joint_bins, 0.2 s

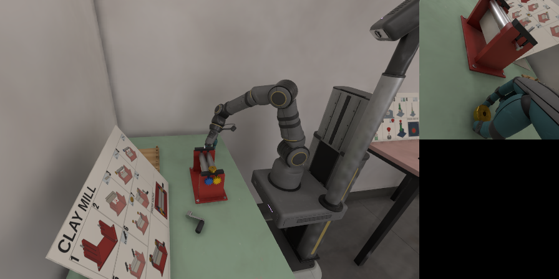R joints 3 16 -45 114 53 68 -118, 382 -167 13, -1 0 -100, 72 69 0, 12, tips 13 21 104, 16 54 105, 6 37 60. Torso joints 386. Base. Camera 567 614 536, -19 -85 -48, -98 19 5

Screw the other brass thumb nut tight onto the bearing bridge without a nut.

124 120 126 125 120 130 140 0 128 130 127 128 127 127 128 128 126 128 128 128 128
